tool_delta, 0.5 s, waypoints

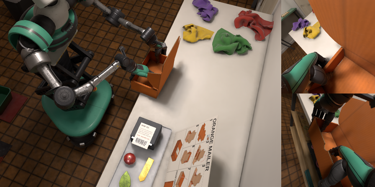R 6 1254 891, -2 100 -6, 97 4 24, 96, tips 16 -8 122, 21 106 124, 4 106 125, -12 107 122, -28 104 102. L 112 1248 1025, -5 96 -27, -71 -23 -67, 5, tips 17 -35 123, 21 -57 126, 4 -52 123, -12 -51 122, -28 -53 110. Base. Camera 2073, 0 84 54, 100 0 0

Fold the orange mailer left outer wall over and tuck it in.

R500495516508501500488t499501500i500500500m501492502r500499500l500500500 L515506462510508502507t500503500i500496500m500496500r500496500l500496500 B500500500
